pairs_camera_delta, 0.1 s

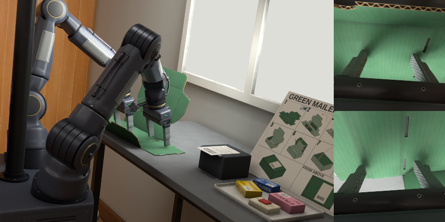R -29 94 1912, 6 91 41, -58 -30 76, 88. L -161 62 2027, 4 94 33, -57 -25 78, 80. Base. Camera 524, 13 -97 -21

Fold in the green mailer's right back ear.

R: position x=-1 y=+1 z=+0 rotation rx=-0.5 ry=-0.1 rz=+0.1 grip=+1 | L: position x=-2 y=+10 z=+4 rotation rx=+0.2 ry=+0.0 rz=+0.4 grip=+1
